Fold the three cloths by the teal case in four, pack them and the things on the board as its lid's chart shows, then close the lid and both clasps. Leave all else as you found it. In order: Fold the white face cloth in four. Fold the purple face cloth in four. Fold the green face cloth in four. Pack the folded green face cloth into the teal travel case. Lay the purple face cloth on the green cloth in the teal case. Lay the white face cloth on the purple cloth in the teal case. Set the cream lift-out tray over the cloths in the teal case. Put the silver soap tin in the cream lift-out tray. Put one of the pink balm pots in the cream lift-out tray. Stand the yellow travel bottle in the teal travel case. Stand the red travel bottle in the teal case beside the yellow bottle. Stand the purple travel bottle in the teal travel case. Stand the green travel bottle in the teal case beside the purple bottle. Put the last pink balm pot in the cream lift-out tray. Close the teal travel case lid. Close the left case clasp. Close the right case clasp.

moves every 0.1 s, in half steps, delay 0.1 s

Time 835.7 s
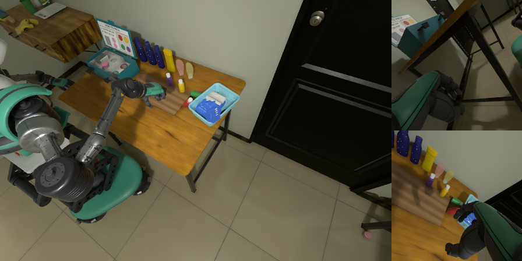C560 R444660380500600501562499578056t515511624i524582625m506582625r490540566l479539560e410611277 L250745487534594498406534506021t515471625i521435625m504435625r487434622l472432609e226657431

hold
hold
R505500509500498500500t500503500i500497500m500497500 L499486502
R507500518500496500500t500505500i500495500m500495500 L503468503
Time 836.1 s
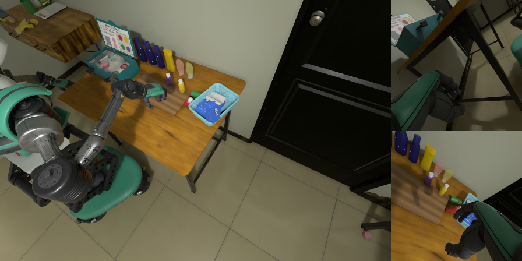C560 R444660380500600501562500578056t515511624i524582625m506582625r490540566l479539560e409611277 L250746487534594498406534507021t515471625i521435625m504435626r487434622l472432609e227658431

R513500531498492499500t500505500i500495500 L506448507499500502500
R514500539498488499500t500505500i500495500m500495500 L507434509499500502500e444458478
R517502542500488500500t500504500i500495500m500495500 L507428509501500503500
R516504544500488500500t500504500 L509428508501500503500
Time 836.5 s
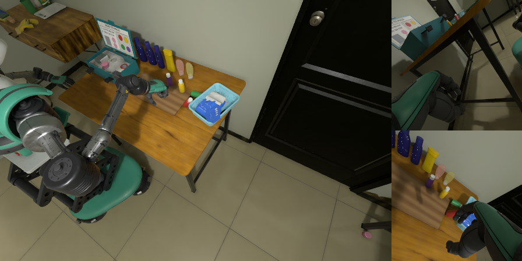C560 R446660385500600500558500581046t515516624i524577625m506577625r490540566l479539560e414611282 L251737488533594498406533506021t515471625i521435625m504435626r487434622l472432609e217651428

R516504544500488500500t500507499i500497499m500497499l500500499 L510426507499500502500
R517504542500486500500t500501500i500499500m500499500l500501500 L508428506499500502500
R517502542500486500500t500504500i500497500m500497500 L507428505499500502500
R517502542501488498500t500498501i500501501m500501501l500500501 L507428505499500502500
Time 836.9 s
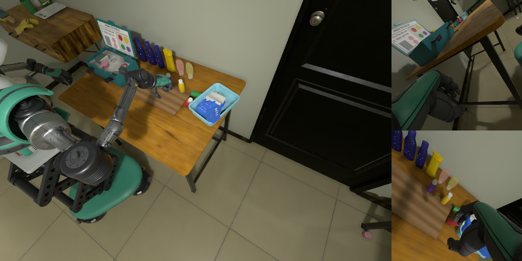C560 R450661394500600499550501586035t515522624i524572625m506573625r490540566l479539559e421612290 L252722490531595498405531507021t515471625i521435625m504435626r487434622l472432609e209640426

R516504544501488498500 L509428504499500502500
R517506542500488500500t500498500 L508430501501500503500
R515506541500488500500 L506430501501500503500
R515506541500488500500 L507430499499500502500
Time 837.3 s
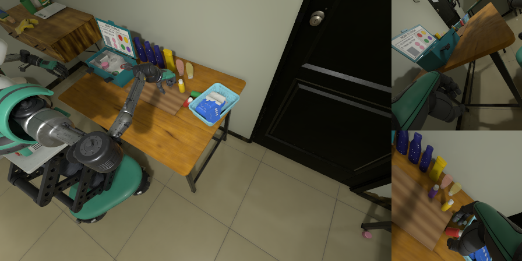C560 R453662403500600499542501591038t515521625i524573626m506573626r490540566l478539560e426613298 L254707490528596498404528506021t515471625i521435625m504435626r487434622l472432609e204628425

R515506541501486498500 L508428497499498502500
R515508541500486500500 L508426497498498504500e495426496
R514508543502488501500 L511424494500496504500
R514508545503488499500 L514424493e494442482
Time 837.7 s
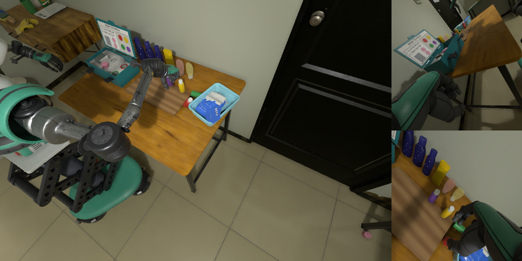C560 R457664412500600499533501594038t515521624i524573626m506574626r490540566l478539560e430615307 L255692490526597498404526506021t515471625i521435625m504435626r487434622l472432609e203612425

R515512546501488498500 L515428491499496502500e492460477
R516510548500486500500 L518426493498496504500e490470472
R516508550500486500500 L519428491e490472472
R515514547500488500500 L523434486500498504500e489484474
